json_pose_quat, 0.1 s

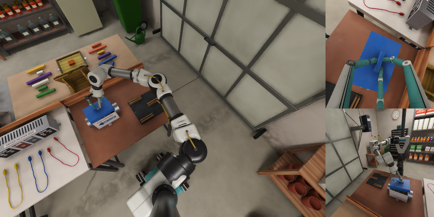R 693 29 1008, 6 41 -91, 99 -14 0, 19, tips 0 -14 200, 14 7 201, -14 11 201. Camera 44 -46 1894, 33 -29 -90, -65 -76 0
{"arm": {"position": [0.693, 0.029, 1.008], "rotation": [0.140, -0.739, -0.640, -0.158], "gripper": 0.019, "thumb": [0.000, -0.014, 0.200], "index": [0.014, 0.007, 0.201], "middle": [-0.014, 0.011, 0.201]}}

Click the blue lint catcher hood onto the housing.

{"arm": {"position": [0.701, 0.028, 1.003], "rotation": [0.137, -0.740, -0.638, -0.162], "gripper": 0.004, "thumb": [0.000, -0.004, 0.197], "index": [0.006, -0.004, 0.197], "middle": [-0.013, 0.008, 0.201]}}
